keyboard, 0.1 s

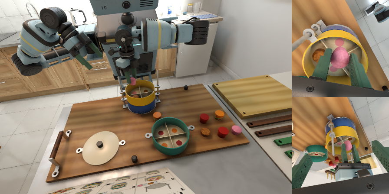R -254 271 587, 52 85 -7, 14 0 99, 110. L -99 381 580, 1 100 0, 60 -1 80, 32. Base. Camera 1410, -5 66 75, 100 7 0

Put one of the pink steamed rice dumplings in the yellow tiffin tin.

L> f5 x1
